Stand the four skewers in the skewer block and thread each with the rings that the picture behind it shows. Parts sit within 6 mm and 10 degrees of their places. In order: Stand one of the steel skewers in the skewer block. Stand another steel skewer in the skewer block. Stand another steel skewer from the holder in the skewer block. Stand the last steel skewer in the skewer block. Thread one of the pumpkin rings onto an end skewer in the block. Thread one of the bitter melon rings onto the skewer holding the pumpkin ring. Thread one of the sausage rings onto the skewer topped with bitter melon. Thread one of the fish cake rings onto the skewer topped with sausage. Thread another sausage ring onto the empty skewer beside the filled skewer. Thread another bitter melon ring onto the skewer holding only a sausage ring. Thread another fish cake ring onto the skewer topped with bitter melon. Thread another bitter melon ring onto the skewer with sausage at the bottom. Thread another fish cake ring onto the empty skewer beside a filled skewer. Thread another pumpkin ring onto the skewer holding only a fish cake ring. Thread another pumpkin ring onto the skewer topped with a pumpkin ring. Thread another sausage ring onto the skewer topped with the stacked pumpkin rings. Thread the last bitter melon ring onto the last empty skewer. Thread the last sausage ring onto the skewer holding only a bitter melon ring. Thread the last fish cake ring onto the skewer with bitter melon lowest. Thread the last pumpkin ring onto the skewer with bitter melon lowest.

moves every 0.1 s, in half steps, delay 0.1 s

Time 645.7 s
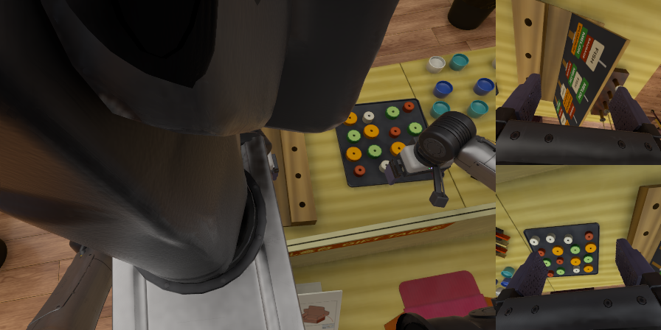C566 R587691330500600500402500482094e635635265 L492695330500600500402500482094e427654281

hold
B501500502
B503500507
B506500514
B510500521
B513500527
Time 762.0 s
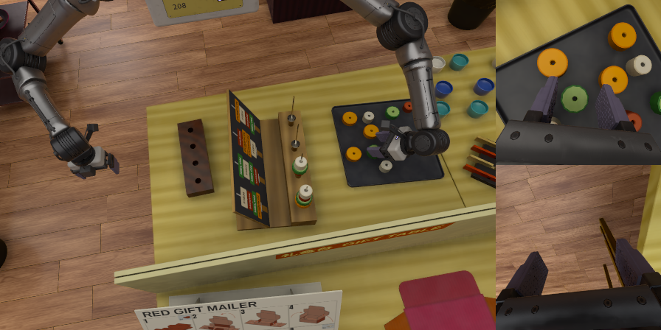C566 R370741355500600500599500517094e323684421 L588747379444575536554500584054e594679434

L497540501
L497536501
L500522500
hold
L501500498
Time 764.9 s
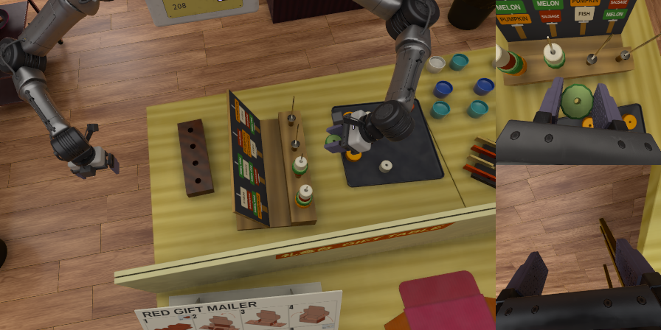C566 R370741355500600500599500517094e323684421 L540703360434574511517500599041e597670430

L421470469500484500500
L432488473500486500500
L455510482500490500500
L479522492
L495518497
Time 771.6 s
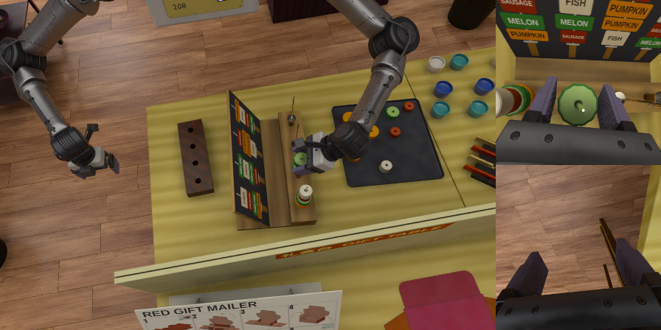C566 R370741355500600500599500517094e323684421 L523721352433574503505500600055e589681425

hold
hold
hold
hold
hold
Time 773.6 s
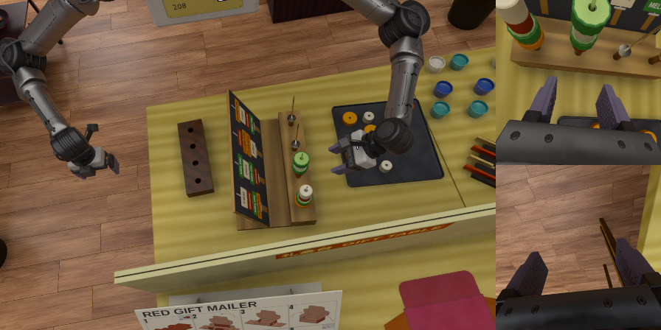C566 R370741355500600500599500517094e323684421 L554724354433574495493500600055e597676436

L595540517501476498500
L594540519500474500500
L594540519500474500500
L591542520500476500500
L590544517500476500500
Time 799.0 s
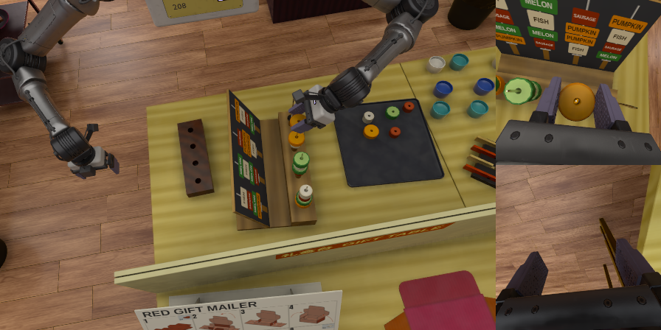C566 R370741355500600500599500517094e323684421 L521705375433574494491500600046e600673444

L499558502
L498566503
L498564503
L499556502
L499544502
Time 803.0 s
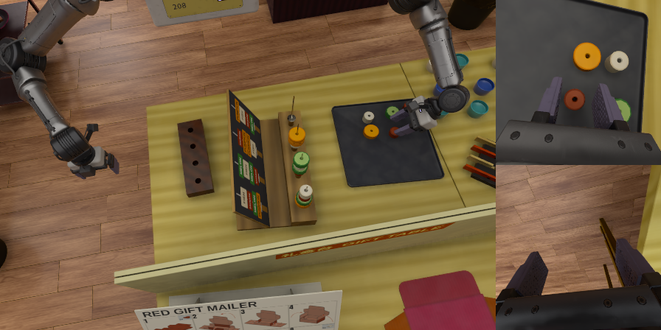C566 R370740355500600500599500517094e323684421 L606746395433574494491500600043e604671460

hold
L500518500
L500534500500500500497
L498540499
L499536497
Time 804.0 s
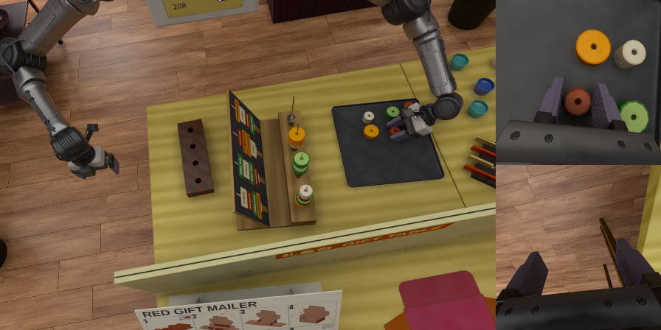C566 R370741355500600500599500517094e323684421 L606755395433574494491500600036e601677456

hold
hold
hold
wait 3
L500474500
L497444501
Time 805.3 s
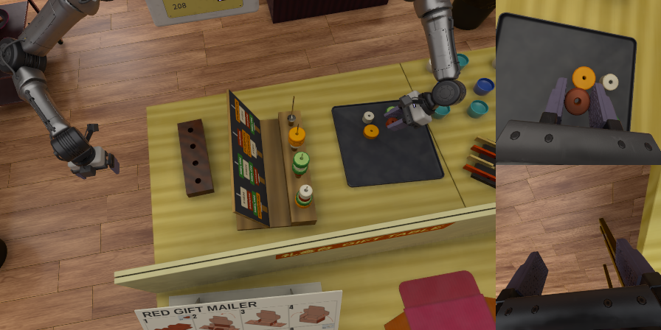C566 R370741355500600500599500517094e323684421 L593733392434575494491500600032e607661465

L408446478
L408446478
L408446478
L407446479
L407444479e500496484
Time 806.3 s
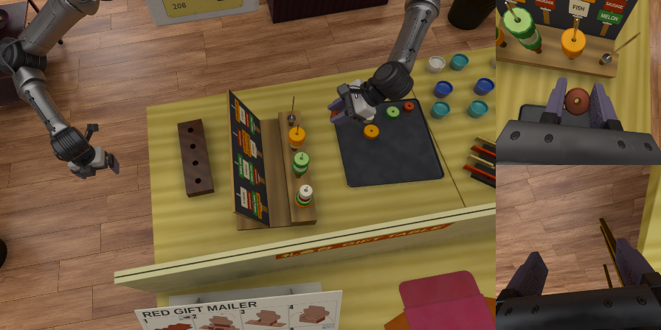C566 R370741355500600500599500517094e323684421 L543704380434575494491500600032e607661458

L406458478
L411472481
L421488483
L449510488
L477524496
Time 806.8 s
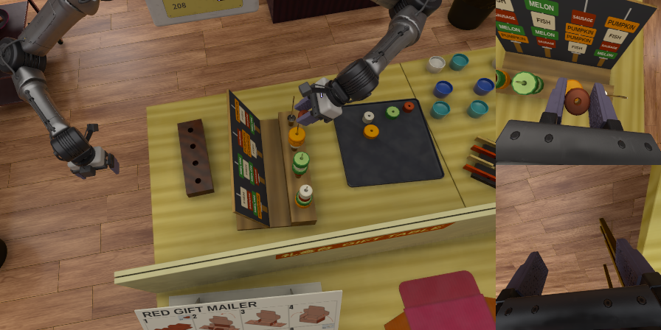C566 R370740355500600500599500517094e323684421 L522699376434575494491500600032e601671444

L494518499
L500508500
hold
hold
L502504501
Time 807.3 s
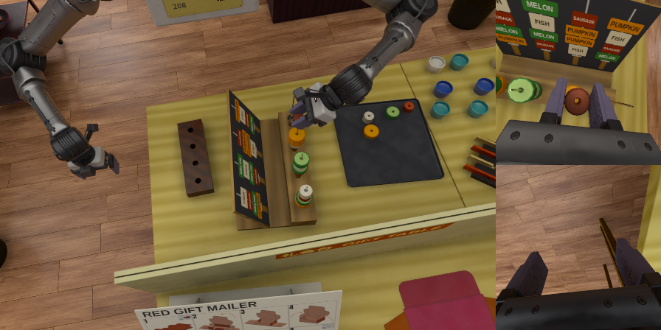C566 R370741355500600500599500517094e323684421 L521701375433574494491500600032e600672444

L502510501
L500516500
L500520500
L500532500
L500546500
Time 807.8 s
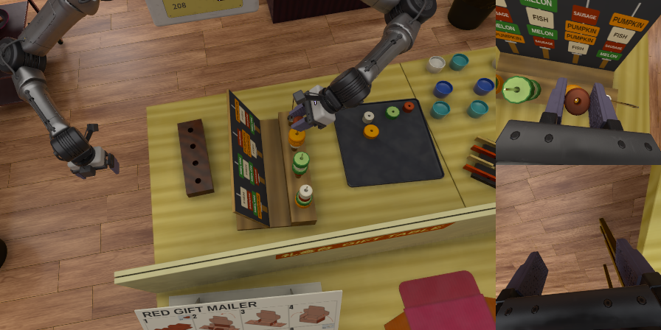C566 R370741355500600500599500517094e323684421 L521706375433574494491500600032e600674444

L499558502
L499558502
L499546502
L500532500500500500513
L500518500
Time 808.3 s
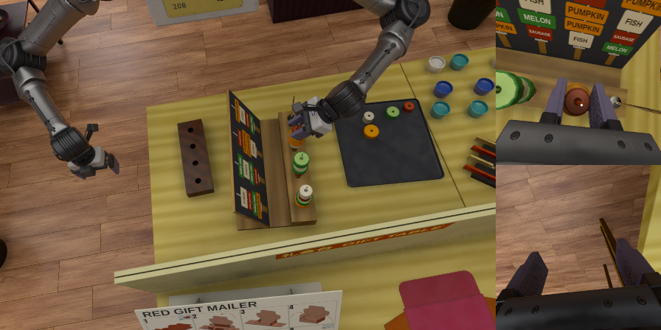C566 R370741355500600500599500517094e323684421 L521717375433574494491500600032e598678446

hold
hold
hold
hold
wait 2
L524500503
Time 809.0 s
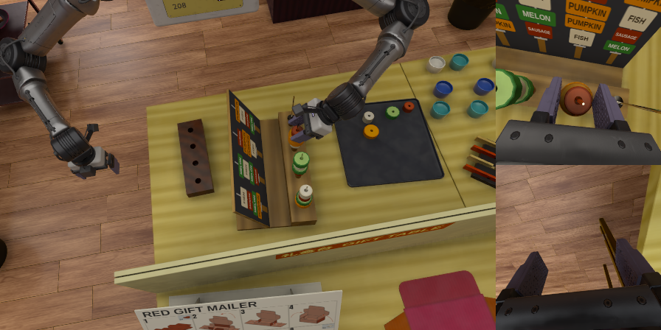C566 R370741355500600500599500517094e323684421 L521718375433574494491500600044e598679446

L551498505
L580496511
L594498514
L597506525500504500500
L595516536500508500509
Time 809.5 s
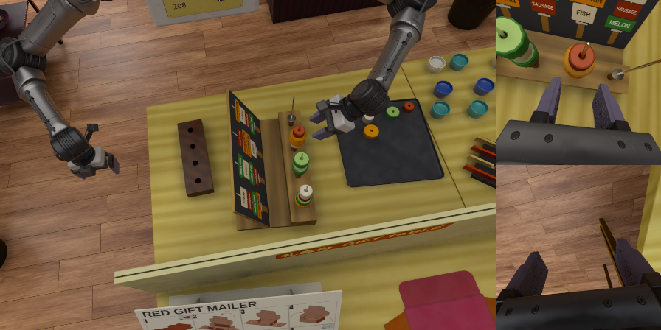C566 R370741355500600500599500517094e323684421 L542718379433574495492500600045e604669456

L591526543500510500500
L586530547500510500500
L585532549501508498500
L587532550501508498500
L588534548500510500500
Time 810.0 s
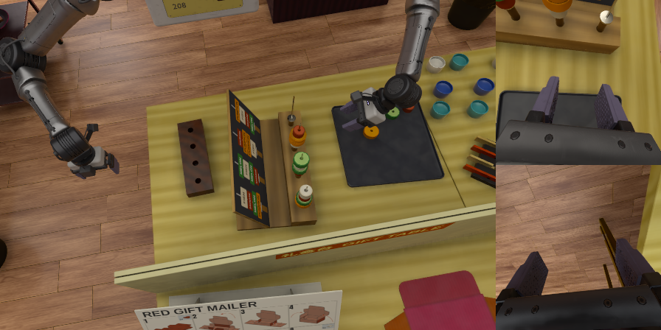C566 R370741355500600500599500517094e323684421 L566726392433574501501500600054e607659466

L588532548500510500500
L587532550500510500500
L585532549500510500500
L585534549501510498500
L585534549501508498500
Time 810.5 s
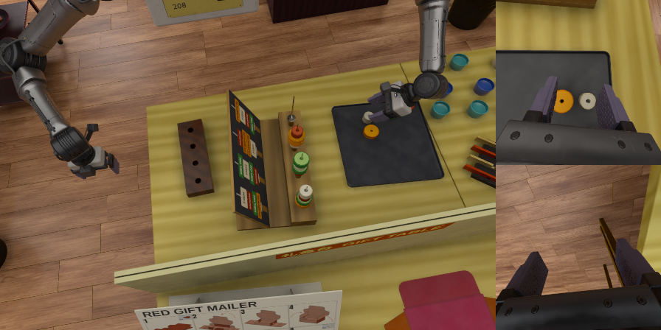C566 R370741355500600500599500517094e323684421 L590735405433574507510500600054e608656469

L583536548500508500500
L578538545500508500500
L558542532501508498500e494526487
L535540519501508498500
L515526507
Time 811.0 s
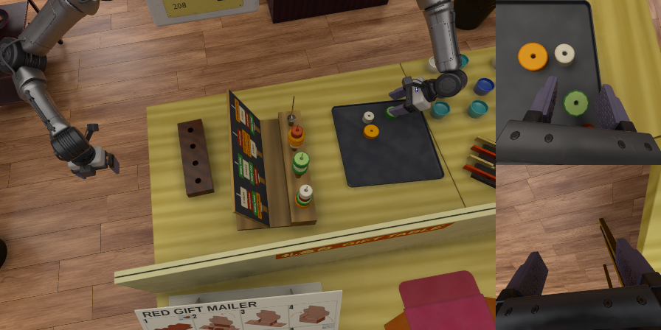C566 R370741355500600500599500517094e323684421 L607745415434574511517500599054e606662467

L503510502
hold
hold
hold
hold
L500516500
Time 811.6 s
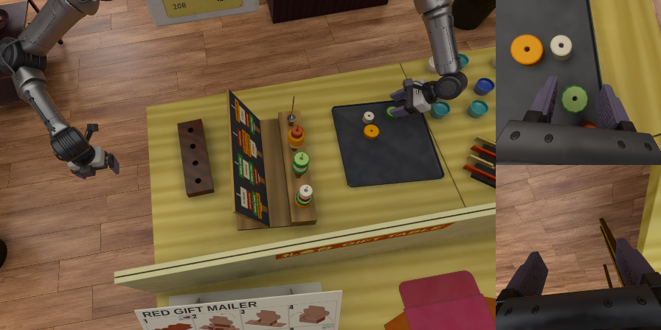C566 R370741355500600500599500517094e323684421 L608746415434574512518500598054e606663467

L500534500500500500496
L498540499
L498536499
L500522500
hold
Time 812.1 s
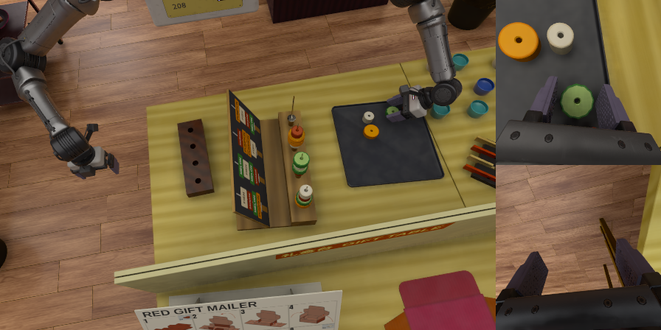C566 R370741355500600500599500517094e323684421 L608755415434574512518500598050e604670464

hold
L500500500498500499486
hold
L500500500500500500500
hold
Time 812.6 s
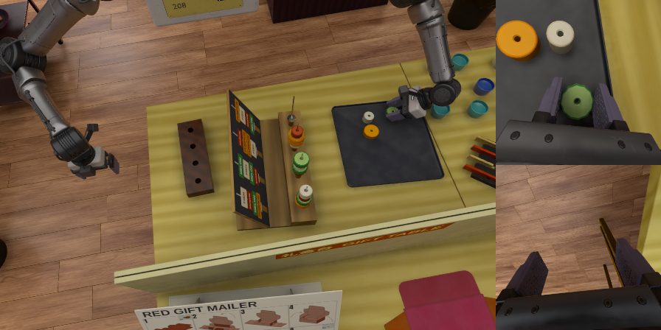C566 R370741355500600500599500517094e323684421 L608755415434574512518500598041e604670465

hold
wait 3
L500472500
L496444500
L481422496
L456416492
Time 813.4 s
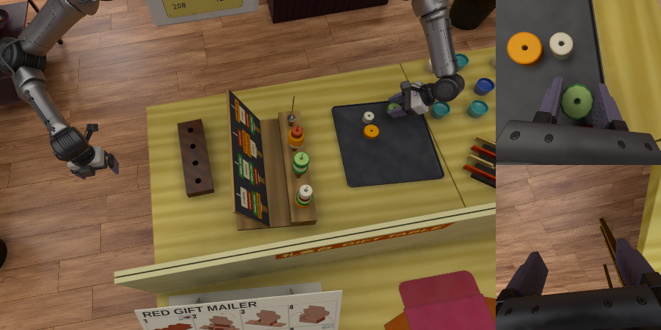C566 R370741355500600500599500517094e323684421 L606744415435575512518500598041e607661468

L428424487
L410438486
L404444485
L404446482
L404446482
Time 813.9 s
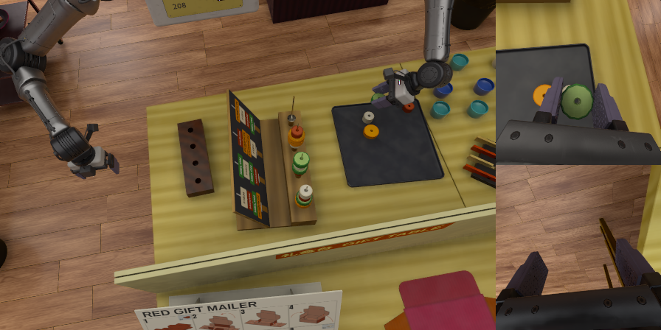C566 R370741355500600500599500517094e323684421 L583727411435575512518500598041e609646473

L404446482
L404446482
L404446482
L405446483
L405446483
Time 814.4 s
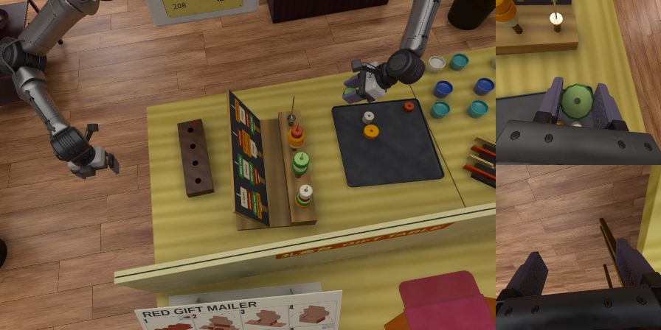C566 R370741355500600500599500517094e323684421 L558713407435575512518500598041e609644472

L404446482
L405448483
L403452484
L401458482
L408472482e484568441
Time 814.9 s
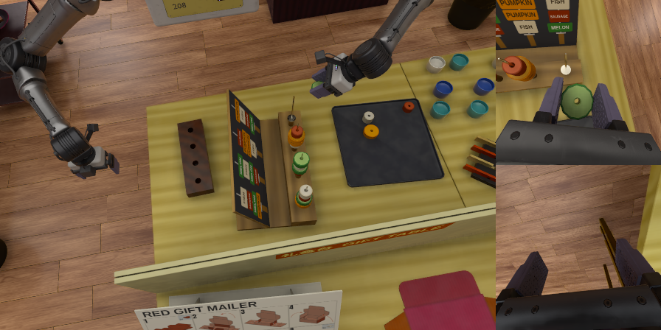C566 R370741355500600500599500517094e323684421 L531699402434575512518500598041e608658464

L420488485
L447508491
L473522498
L493520500
hold
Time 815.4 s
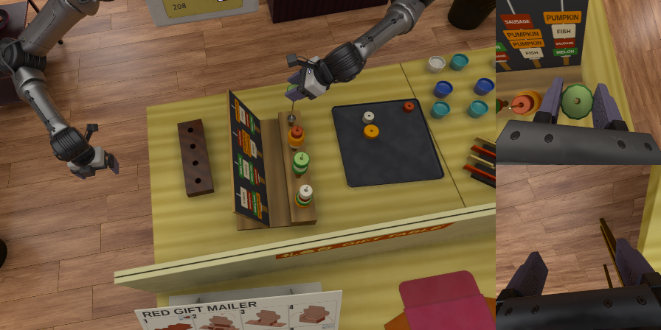C566 R370741355500600500599500517094e323684421 L519701400434574512518500598041e604668455

hold
hold
L500504500
L501510498
L499516497
L498522499
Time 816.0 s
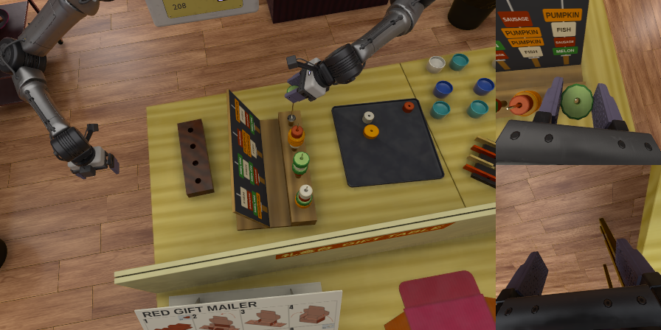C566 R370741355500600500599500517094e323684421 L519703400434574512518500598041e604669455

L499534502
L502550501
L500566500
L499572502
L499576502
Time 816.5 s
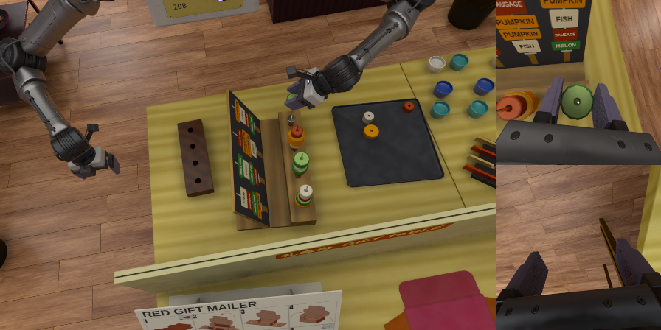C566 R370741355500600500599500517094e323684421 L519714399434574512518500598041e602674456

L499574502
L499570502
L499562502
L499546502
L499532502501500498515
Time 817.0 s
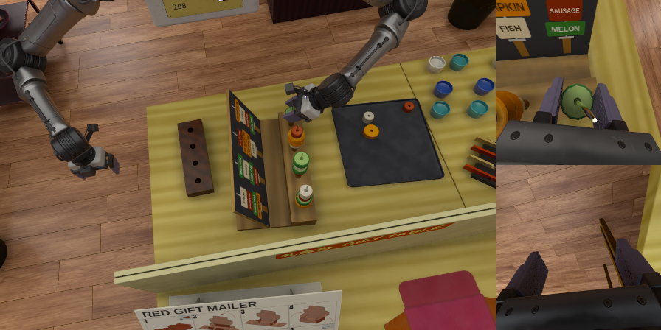C566 R370741355500600500599500517094e323684421 L519731399434574512518500598041e599681457

L502518501
L502510501500500500500
hold
hold
hold
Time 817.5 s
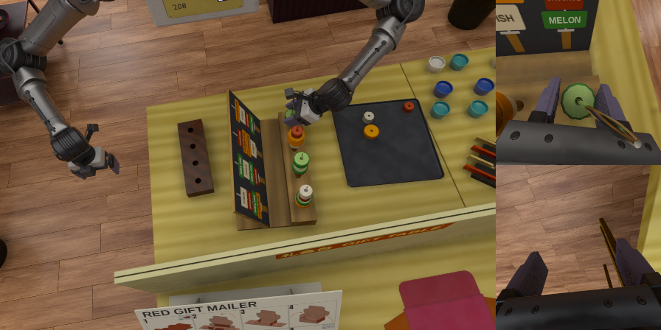C566 R370741355500600500599500517094e323684421 L519734400434574512518500598056e598682457

hold
L500498500
hold
hold
hold
L527498493
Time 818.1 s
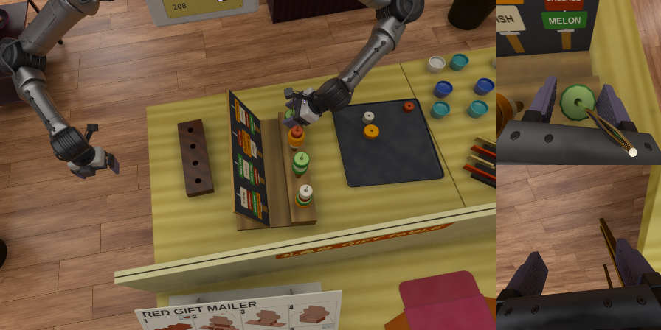C566 R370741355500600500599500517094e323684421 L519734400434574512518500598056e598682457

L557494490
L586492489
L602494493500502500487
L607500504500510500500
L608506518500518500500
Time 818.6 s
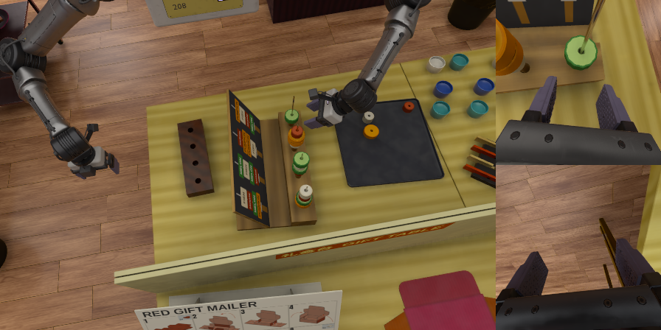C566 R370741355500600500599500517094e323684421 L541733398434574514521500598056e603671462

L607510527500522500500
L607512532501522498500
L604514532501522498500
L604514532500524500500
L606512533500524500500
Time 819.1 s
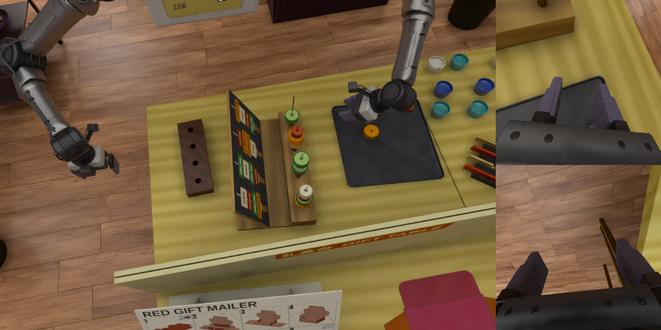C566 R370741355500600500599500517094e323684421 L570736406438574527540500591043e606664466

L606512533500522500500
L606514533501522498500
L607514532501524498500
L607514532499524497500
L605514531498522499500
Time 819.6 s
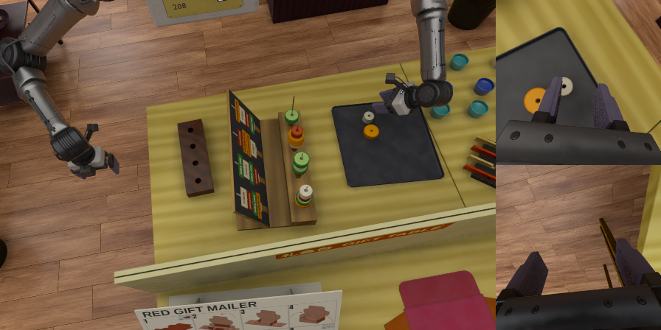C566 R370741355500600500599500517094e323684421 L599739415445574539559500581043e606663465

L605516531500522500500
L601520530501522498500
L577530523501520498500
L549536515501518498500
L522526506501512498500
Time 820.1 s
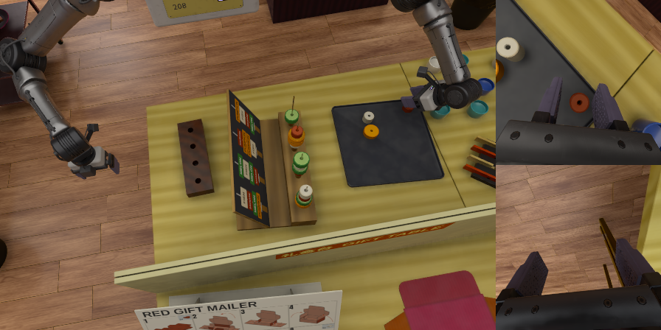C566 R370741355500600500599500517094e323684421 L622745422453574548572501569043e604670459

L507510500499506497500
hold
L500502500
hold
hold
